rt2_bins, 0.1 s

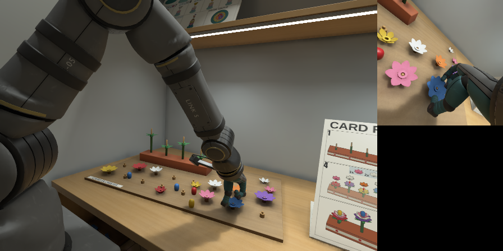R 474 -183 25, -1 0 -100, 97 -23 -1, 26, tips 13 11 91, 14 64 92, 5 37 62. Base. Camera -11 -340 314, 83 54 -16, 55 -83 5

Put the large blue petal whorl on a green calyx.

0 128 128 128 128 128 128 181 128 129 128 128 129 128 128 128 128 128 128 128
